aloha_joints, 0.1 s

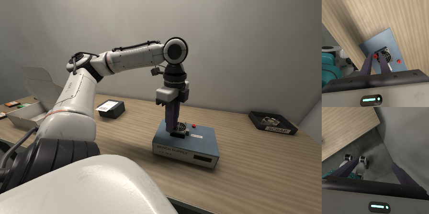R joints -15 142 39 82 -41 105 -155, 396 -314 306, 0 0 -100, 0 -100 0, 128. L joints 141 69 -117 121 116 -100 158, 342 309 128, 0 0 -100, 95 31 0, 25. Torso joints 207. Base. Head 54 30. Camera 122 74 401, 50 70 -50, 81 -58 0
[2.462, 1.199, -2.037, 2.105, 2.022, -1.738, 2.759, 0.20, -0.268, 2.480, 0.672, 1.434, -0.709, 1.838, -2.711, 1.00, 0.207, 0.000, 0.000, 0.000, 0.951, 0.528]

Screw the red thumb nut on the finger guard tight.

[2.461, 1.199, -2.036, 2.104, 2.022, -1.738, 2.751, 0.00, -0.268, 2.480, 0.672, 1.434, -0.709, 1.838, -2.711, 1.00, 0.207, 0.000, 0.000, 0.000, 0.950, 0.528]
